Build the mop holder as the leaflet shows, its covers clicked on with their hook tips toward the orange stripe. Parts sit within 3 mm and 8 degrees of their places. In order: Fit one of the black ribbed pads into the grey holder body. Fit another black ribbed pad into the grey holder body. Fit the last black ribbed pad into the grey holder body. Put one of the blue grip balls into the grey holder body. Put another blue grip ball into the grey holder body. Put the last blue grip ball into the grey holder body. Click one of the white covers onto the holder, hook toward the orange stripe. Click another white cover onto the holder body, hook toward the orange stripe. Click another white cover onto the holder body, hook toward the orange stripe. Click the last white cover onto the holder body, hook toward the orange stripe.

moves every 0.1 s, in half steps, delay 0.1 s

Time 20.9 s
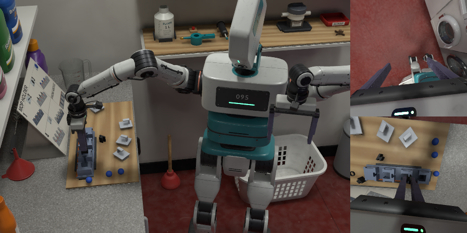C538 R398807593500600500510500400016e465706592 L593761553500600500402500518128e664707575

R502512490500494500500
hold
R500500500
hold
hold
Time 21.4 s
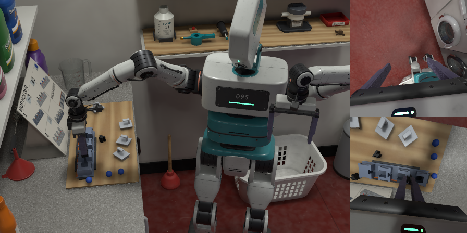C538 R398809591500600500514500401016e464706592 L593761553500600500402500518128e664707575

hold
R498504500
R496508498
R496510498
R498508500
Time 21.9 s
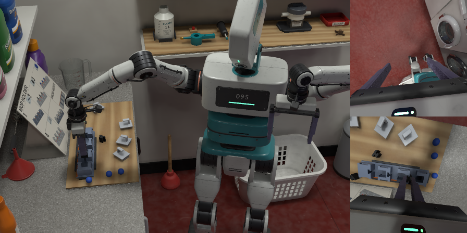C538 R398810591500600500514500401016e464707592 L593761553500600500402500518128e664707575

R500508500
R500508500
hold
hold
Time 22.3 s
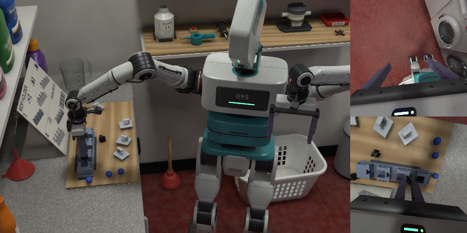C538 R397812591500600500514500401016e463708591 L593761553500600500402500518128e664707575

hold
R500506500
R500516500
R500520500
R500518500500500500510
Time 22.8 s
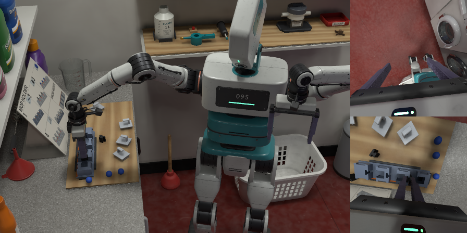C538 R397814591500600500514500401016e462708591 L593761553500600500402500518128e664707575

R500510500500500500508
hold
hold
hold
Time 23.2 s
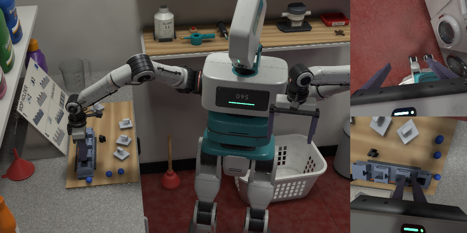C538 R397816591500600500514500401024e461709591 L593761553500600500402500518128e664707575

hold
R500484500500496500500
R502468502500490500516
R504452508500480500500
R506446518500470500500
